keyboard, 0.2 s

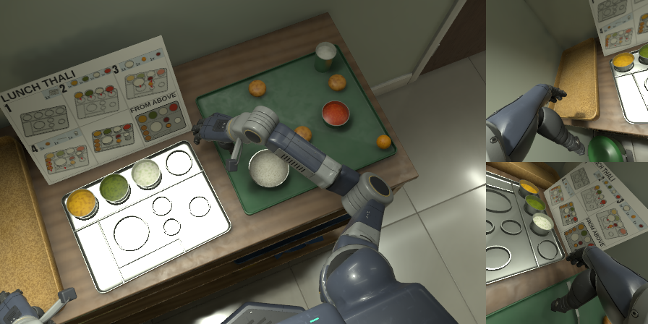R -72 1285 510, 0 100 0, -92 -1 39, 88, tips 15 -5 124, 21 98 126, 4 98 125, -13 99 121, -28 99 105. L -446 1169 83, 0 100 0, 80 0 -60, 96, tips 15 12 123, 21 -106 124, 4 -106 125, -13 -107 122, -28 -104 102. Base. Camera 1369, 0 94 34, 100 0 0

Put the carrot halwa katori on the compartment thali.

R> d45 r1 w15 e1
